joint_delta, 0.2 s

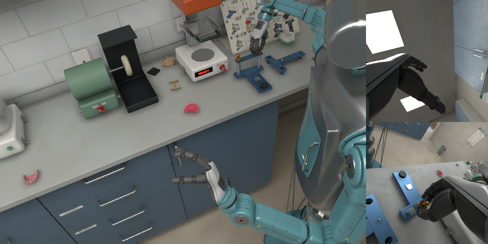R joints -37 69 54 66 109 -94 -90, 251 -637 1021, -1 0 -100, 61 79 0, 29, tips 15 25 124, 24 69 126, 6 69 125. L joints 4 7 -2 119 3 21 -2, 498 217 1237, 97 -6 22, 23 9 -97, 96, tips 15 12 123, 21 -106 124, 4 -106 125. Torso joints 386. Base. Camera 328 694 1899, 19 -68 -71, -98 -13 -14

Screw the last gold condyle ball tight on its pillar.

R498494505510494507506491t500504500i500493499m500496500 B500500500
